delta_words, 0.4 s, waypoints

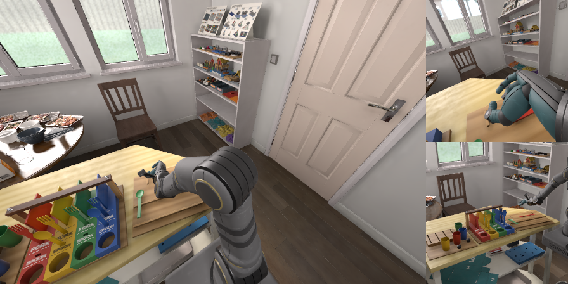R -279 524 441, -81 53 25, 30 1 95, 11, tips 14 23 90, 15 56 92, 5 36 62. Base. Head -33 39. Camera 661, 0 63 77, 100 0 0

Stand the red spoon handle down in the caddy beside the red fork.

R right 48 down 33 away 28 tipaway 3 ccw 18 tipright 21t500500500i500500500m500500500 B500500500
